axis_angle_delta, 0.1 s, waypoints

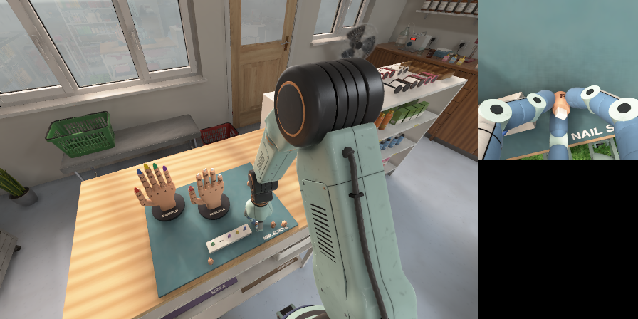R 352 -53 28, 0 1 -100, -75 -67 0, 13, tips 0 -12 147, 14 8 147, -12 7 147. Base. Camera 47 173 712, 66 -32 -68, -44 -90 0

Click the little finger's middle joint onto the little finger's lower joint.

position: 0.5 0.2 2.8; rotation: -0.32 -0.25 -0.91 0.4; gripper: 0.0; thumb: 0.0 1.4 -0.7; index: -1.6 -0.9 -1.0; middle: 1.8 -1.0 -1.1
base: 0.0 0.0 0.0
